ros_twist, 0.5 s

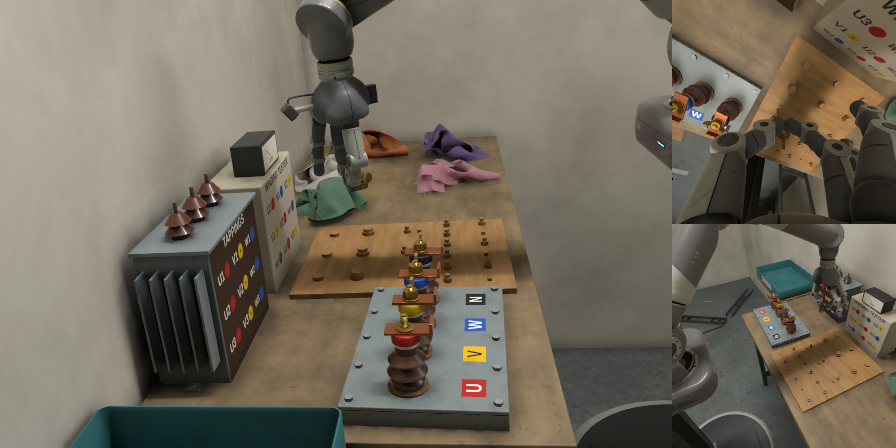R 685 102 222, -3 -5 -100, 42 -91 3, 0, tips 0 -11 175, 30 94 176, 0 11 177, -30 94 176. Camera 546 1253 573, 14 -93 -35, -99 -11 -10

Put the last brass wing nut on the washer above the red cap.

twist: {linear: {x: -0.057, y: 0.197, z: -0.002}, angular: {x: 0.10, y: 0.08, z: 1.19}}
gripper: {position: 0.000}
thumb: {thumb_x: 0.000, thumb_y: 0.000, thumb_z: 0.000}
index: {index_x: 0.000, index_y: 0.000, index_z: 0.000}
middle: {middle_x: 0.000, middle_y: 0.000, middle_z: 0.000}
ring: {ring_x: 0.000, ring_y: 0.000, ring_z: 0.000}
